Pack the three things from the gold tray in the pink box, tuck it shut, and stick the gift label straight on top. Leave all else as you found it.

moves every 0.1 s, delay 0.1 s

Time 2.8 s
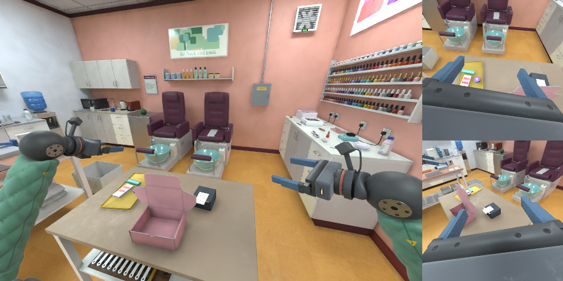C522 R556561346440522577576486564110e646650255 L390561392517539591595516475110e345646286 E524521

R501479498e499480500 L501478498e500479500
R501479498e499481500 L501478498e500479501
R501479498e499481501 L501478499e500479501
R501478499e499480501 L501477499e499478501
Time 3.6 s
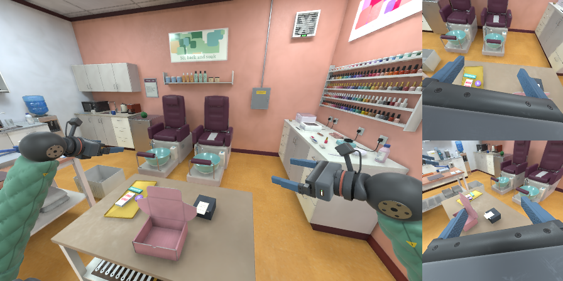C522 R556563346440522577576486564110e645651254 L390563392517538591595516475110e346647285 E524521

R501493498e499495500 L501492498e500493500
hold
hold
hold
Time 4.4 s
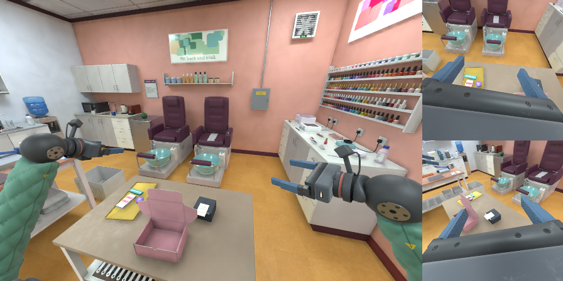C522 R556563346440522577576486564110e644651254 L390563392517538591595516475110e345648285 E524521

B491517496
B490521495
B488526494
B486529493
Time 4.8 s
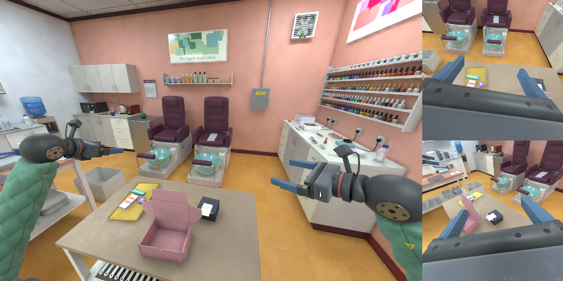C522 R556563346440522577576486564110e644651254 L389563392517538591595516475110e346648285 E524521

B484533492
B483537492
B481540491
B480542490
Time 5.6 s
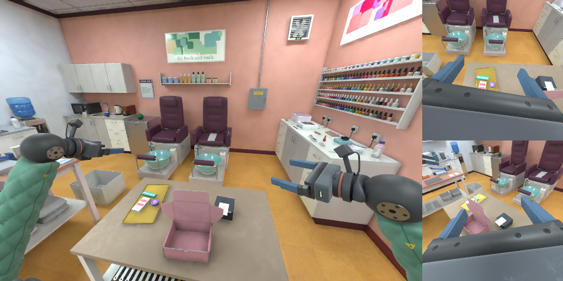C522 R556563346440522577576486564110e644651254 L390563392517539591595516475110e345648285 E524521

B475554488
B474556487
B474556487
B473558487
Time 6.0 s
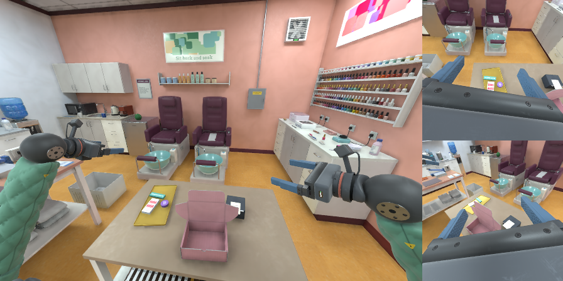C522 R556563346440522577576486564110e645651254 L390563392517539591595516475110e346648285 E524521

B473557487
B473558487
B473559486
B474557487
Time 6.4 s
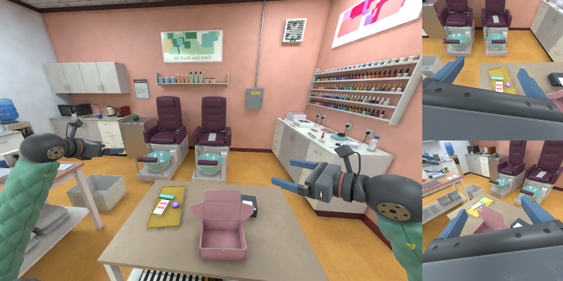C521 R556563346440522577576486564110e645651254 L390563392517538591595516475110e346647285 E524521

B473557487
B474556487
B475554487
B475553488
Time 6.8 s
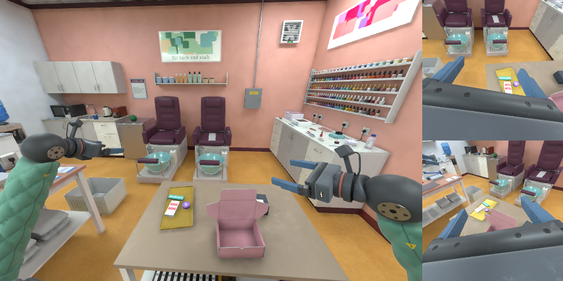C522 R557563346440523577576486564110e646651253 L390563392517538591595516475110e346647285 E524521

B475552488
B477549489
B478547489
B479544490
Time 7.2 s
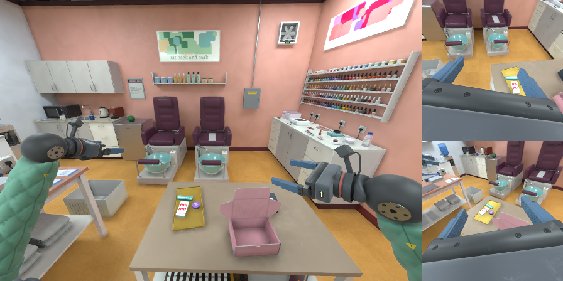C522 R557563346440523577576486564110e646651253 L390563392517538591595516475110e347647285 E524521

B480543490
B483537491
B484534492
B485531493
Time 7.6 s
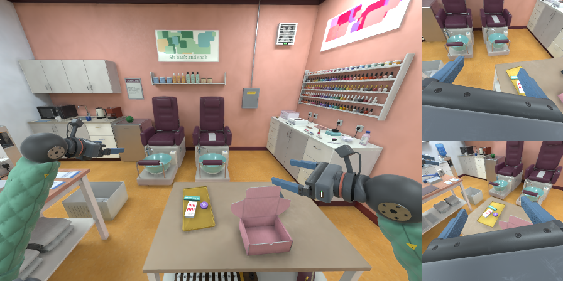C522 R557563346440523577576486564110e646651253 L391563392517539591595516475110e347647285 E524521

B487528494
B489524495
B490520495
B492515496
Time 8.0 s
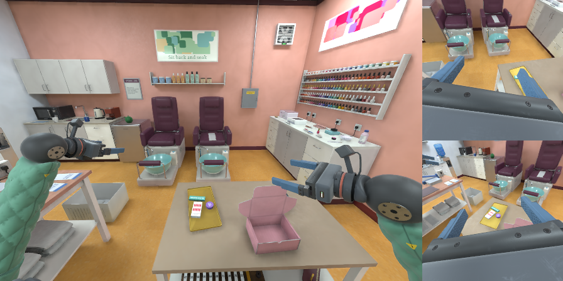C522 R557563346440523577576486564110e646651253 L390563392517539591595516475110e347647285 E524521

B494512497
B496508498
hold
hold
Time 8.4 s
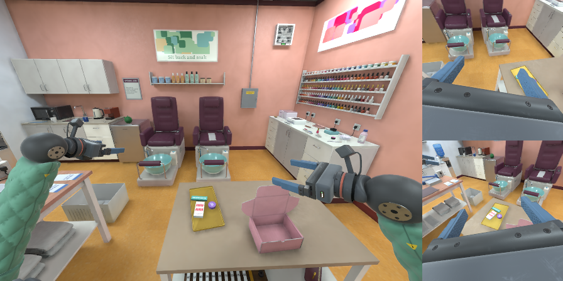C522 R557563346440523577576486564110e646651253 L391563392517538591595516475110e347647285 E524521

hold
E494504
E474518
E444538
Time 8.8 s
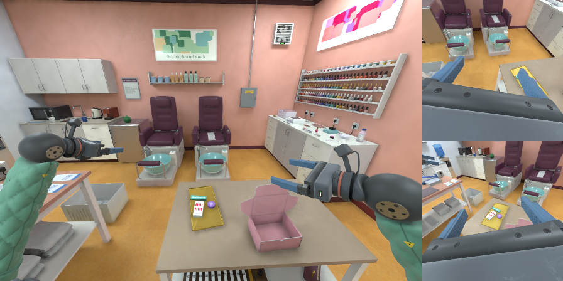C523 R553563348438522575574486566110e644651258 L385562389515538591596516478110e344647280 E523522

E418555
E409561
E423551
E451532
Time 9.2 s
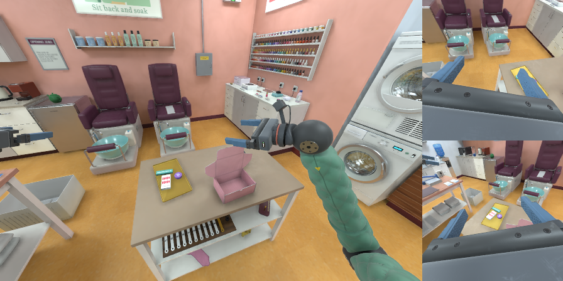C536 R508557360416522549547486587110e625646307 L337557341483538591598516512110e335642225 E503536

hold
hold
hold
hold
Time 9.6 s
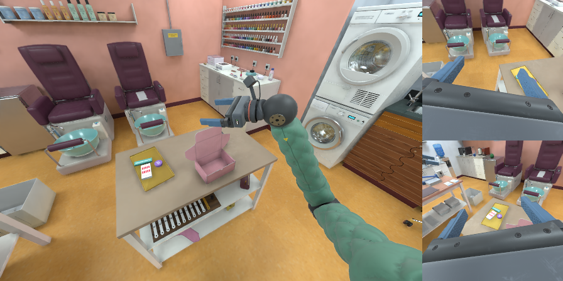C539 R497556361412523542540486591110e618644317 L328556328475538589597516520110e336640212 E498539

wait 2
R506507507500497499500 L509508506499502500500
R511515517499494497500 L517519515498504500500
R516523525499492496500 L523528522497505499500
R518527530499490495500 L527533526496506499500
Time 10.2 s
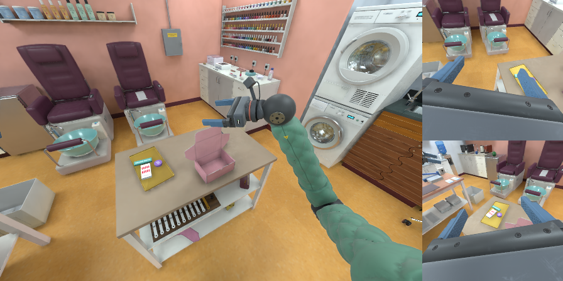C539 R500561366411525537534486593110e624644314 L332562333479540589597516516110e338642212 E498539

R519530534499489494500 L529537528495506499500
R520530534499489494495e509496497 L530537528495507499500
R519530533499489494500e504497500 L529537527496507499500
R519530532499489494482e502495503 L529536527496507499497
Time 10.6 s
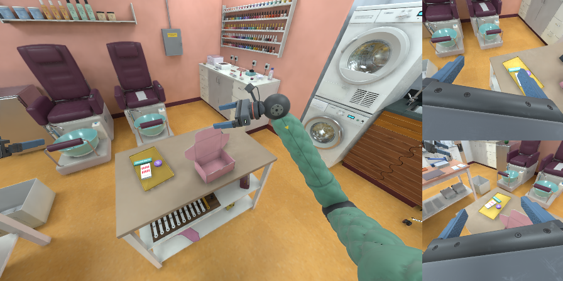C539 R508574381408534521517485597110e629642311 L344578345488547587599516505110e339644212 E498539

R520530532499489494500e501493506 L528536527496506499500
R521530533499489494486e499492510 L529536527496506499495
R521530534499489494500e496491513 L530537528496507499500
R520530533499490494486e494491515 L529536527495507499495
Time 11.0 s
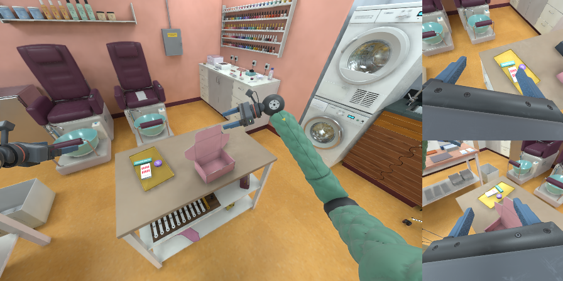C539 R516588395409542505499486599078e630639314 L356595358496552585599514495102e339645215 E498539

R520530533499490493500e492489517 L529536527495507499500
R520530533499489493485 L529535527496507499495
R521529532499489494500 L528535527496507498500
R521530533499490494487 L529537527496507499495
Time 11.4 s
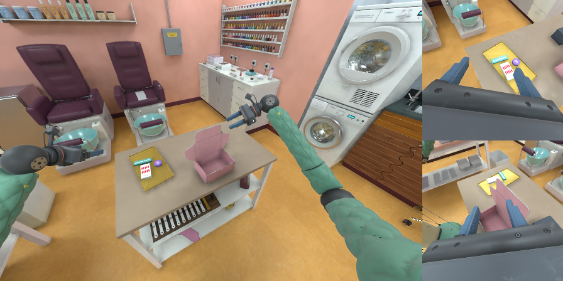C539 R524602410414550489481489598049e627634321 L368612370506558581598512484092e339646222 E498539

R520529533499490494500 L529535527496507499500
R521529533499489493494 L529536527496507499495
R521529533499489493500 L528535527496506499500
R521529533500489494500 L529536527496506499496
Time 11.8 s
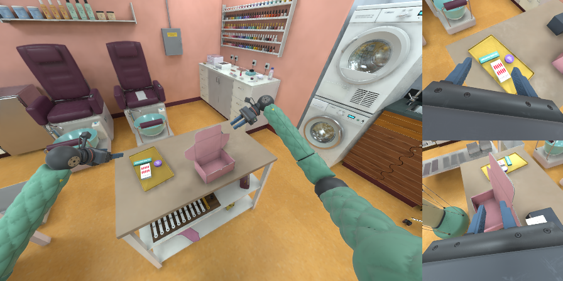C539 R533615424422557474465493593030e621626330 L380628382515563576596509474082e341648232 E498539

R521529533500489494500e483469530 L528535527496507499500
R521529532499490494500e485461532 L529536527495507499500
R518523527499492494500e484463529 L528535527496507499500
R514517520500494495500e484468524 L528534526496506499500
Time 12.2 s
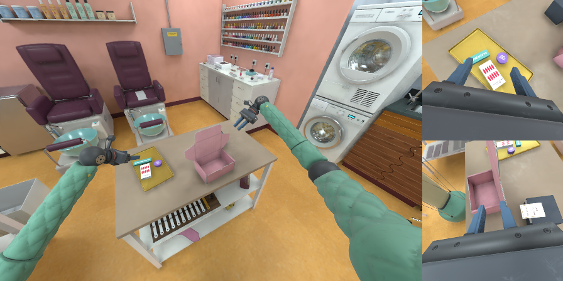C539 R542628439432562461450499586030e616612341 L392645394522568570593506464078e347652244 E498539

R509508510501496497500e488479516 L529536526496506498500
R504501502e492490508 L527533525496506499500
L524529521496506499500
L519522517497505499500
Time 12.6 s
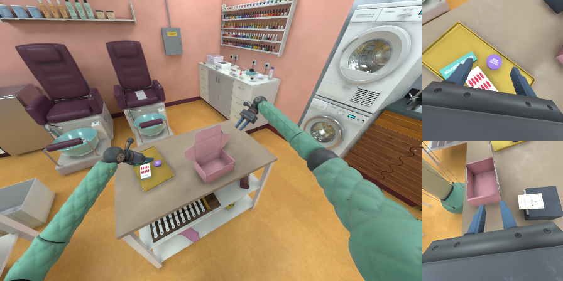C539 R545632443436564458445500584030e616607344 L404661406530572563589501455078e354656256 E498539

L510511509
hold
L500498499
hold
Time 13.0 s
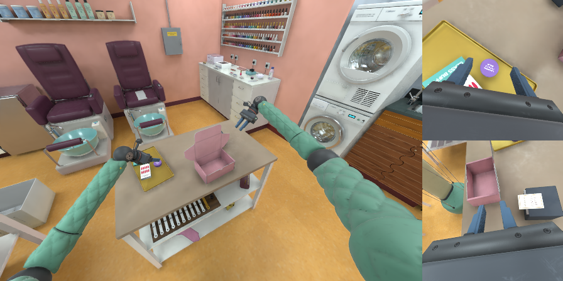C539 R544632443436564458446500584030e616607343 L408666409533573560588500452078e356657258 E498539

hold
L501499499
L501498498
R501498498
hold
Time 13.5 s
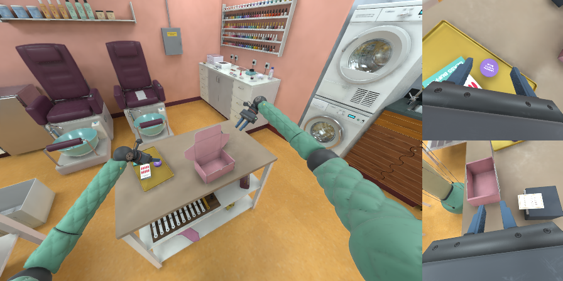C539 R544632443436564458446500584030e616607343 L408665409533573560588500453078e356657258 E498539

hold
hold
L502507502
L504516506
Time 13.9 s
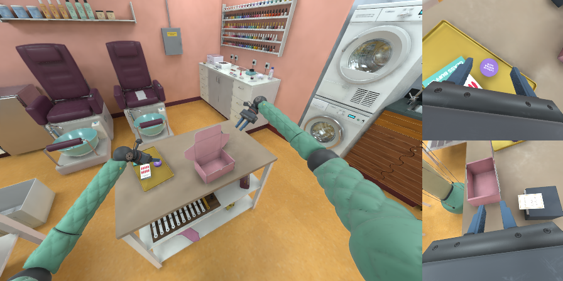C539 R544632443436564458446500584030e616607344 L408667410533573560588500453078e356658258 E498539

L504523507500500501500e515509508
L503523506
L503520503
L502517501
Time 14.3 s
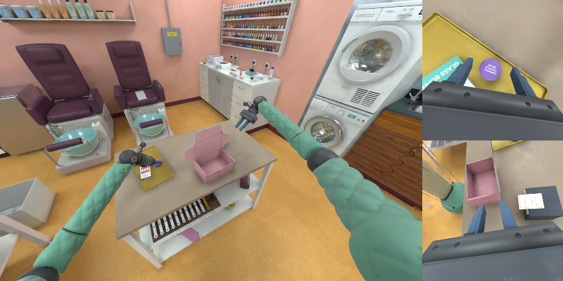C539 R544632442436564458446500584030e616607343 L409677413532573560588500453078e360661259 E498539

L501514500
L501512500
L500507500
hold
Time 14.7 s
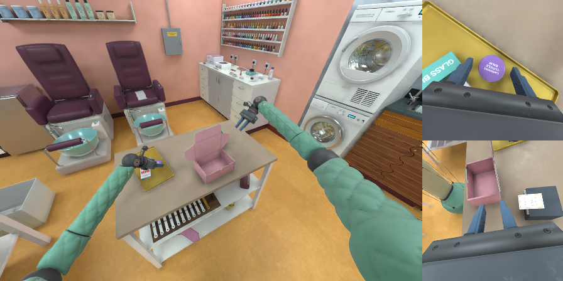C539 R544632442436564458446500584030e616607343 L409683413532573560588500453078e362662258 E498539

hold
L501498499500500500497
hold
hold
L500498499500500500497
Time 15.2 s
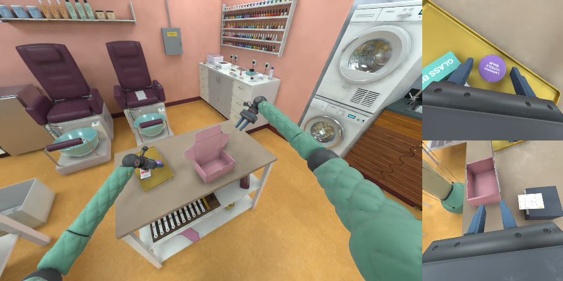C539 R544632442436564458446500584030e616607343 L409683413532573560588500453075e362662258 E498539

hold
L500498499501500500497
L501498499
L501498499500500500497
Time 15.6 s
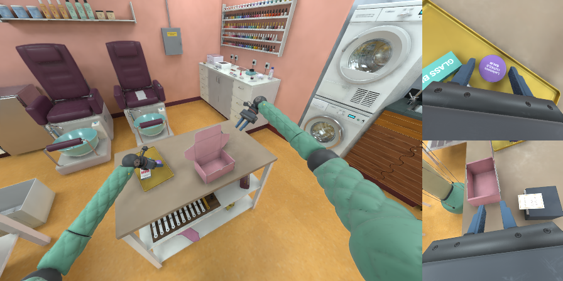C539 R544632442436564458446500584030e616607343 L409683413532573561588501453069e362662258 E498539

hold
L500498499500500500497
hold
L501498499500500500497
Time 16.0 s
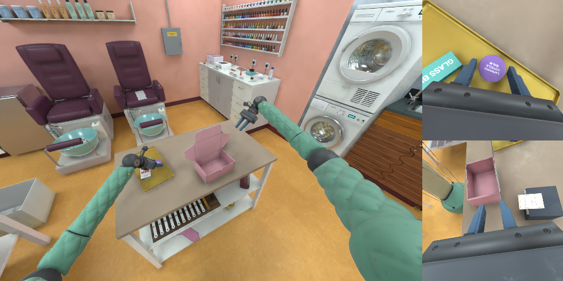C539 R544632442436564458446500584030e616607343 L409683413532573560588500453063e362662258 E498539

hold
L500498499500500500497
hold
L500499499500500500497
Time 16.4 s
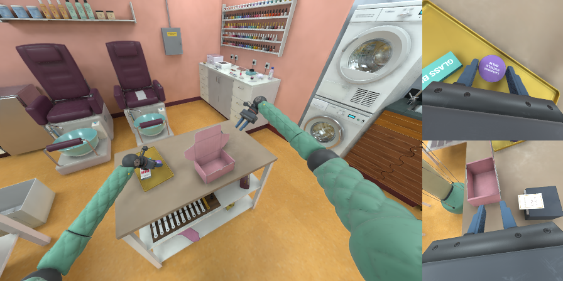C539 R544632442436564458446500584030e616607343 L409683413532573560588500453057e362662258 E498539

L501499499
L501498499500500500497
hold
hold
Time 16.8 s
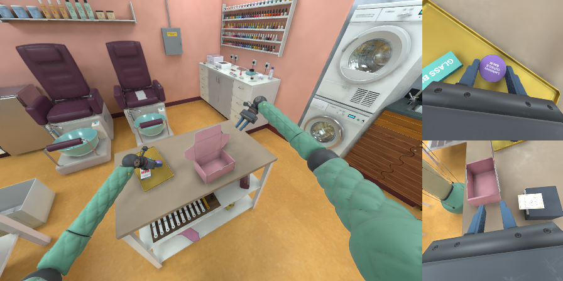C539 R544632442436564458446500584030e616607343 L409683413532573560588500452052e362662258 E498539

L500498499500500500497
hold
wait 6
L501486499
L502474498
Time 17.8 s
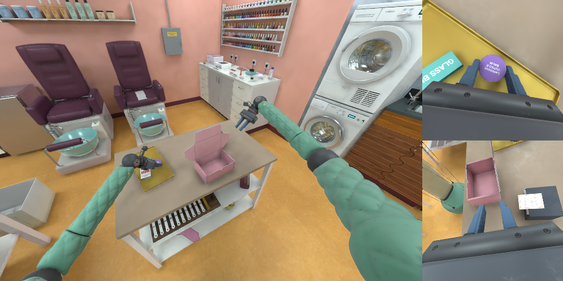C539 R544632442436564458446500584030e616607343 L409681413532573560588500452052e361661258 E498539

L508469493
L518470486500501500500e503501505
L529475477500502500500e506505500
L538482471500503500500e508507496
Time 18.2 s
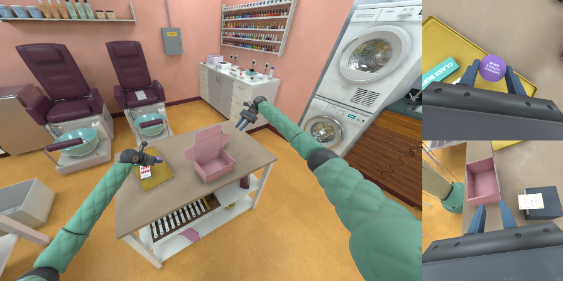C539 R544632442436564458446500584030e616607343 L416669408533573560587500451052e360661258 E498539

L544485468501504500500e510509495
L544486469500504500500e512509498
L546488470500504500500
L545487473500504500500
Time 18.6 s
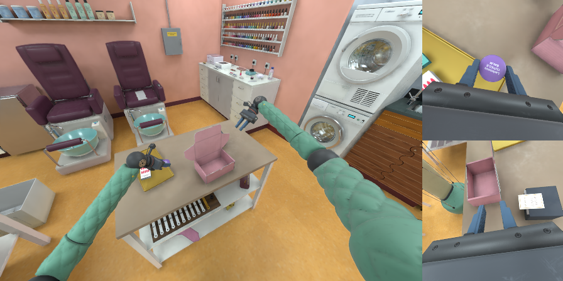C539 R544632443436564458446500584030e616607344 L435664395536573558585501447052e364664255 E498539

L548488474500504500500
L548489476500505500500
L550491480500506500500
L553491484500506500500e527512518
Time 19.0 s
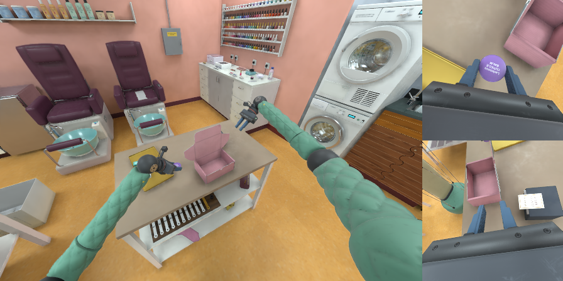C539 R544632443436564458446500584030e615607344 L456659385540573555581501441052e371668257 E498539

L552493491500507500500e530511523
L555494497500508499500
L553495505500509499500
L552496511500509500500
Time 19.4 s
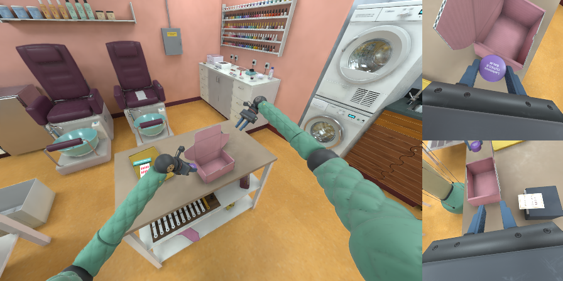C539 R544632443436564458446500584030e615607344 L479657384546573550573501432052e383672267 E498539

L549497517500509500500
L548498521500509500500e536498540
L546499524500509500500e537496539
L545500527500508499500e536494539
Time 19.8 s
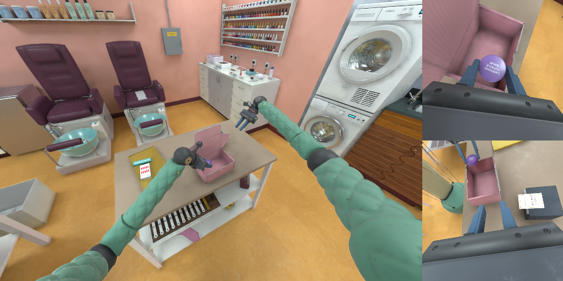C539 R544632442436564458446500584030e615607343 L500657393552573544564501423052e397671282 E498539

L542502529500507499500e534492538
L539504529500507500500e533491535
L533505526500506500500
L523504520500504499500
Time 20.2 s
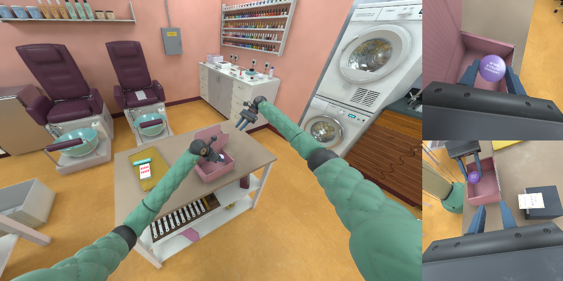C539 R544632442436564458446500584030e615607343 L518660405556574537555500417052e410668296 E498539

L511502510
L503499502
L499498499501500500500
hold
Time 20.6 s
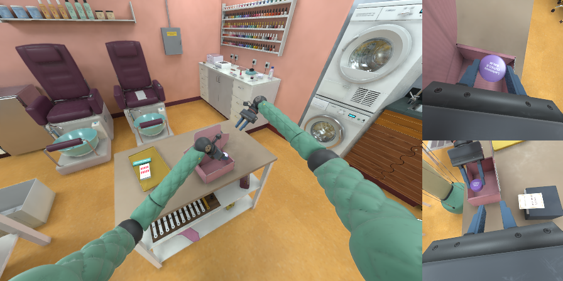C539 R544632442436564458446500584030e615607343 L521660408558573537554500416052e412667299 E498539

L498500500
L497510502
L495521503
L494528504
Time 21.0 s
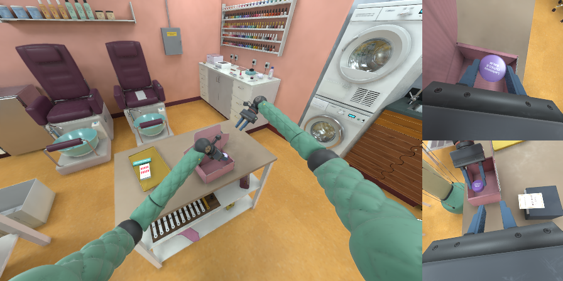C539 R544632442436564458446500584030e615607343 L520665409557573537554500416052e412668297 E498539

L494530505e503504493
L495529504e505505494
L497523502
L498520500
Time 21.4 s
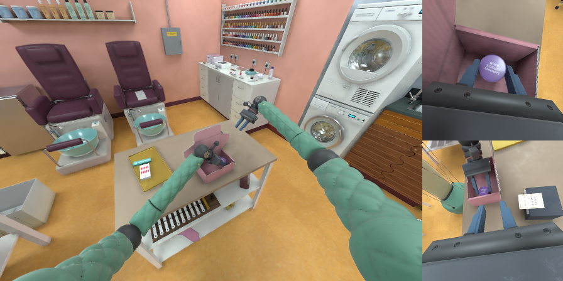C539 R544632442436564458446500584030e615607343 L519678411558573537554500416052e412670294 E498539

L499516499500499500515
L499508499
hold
L499498499
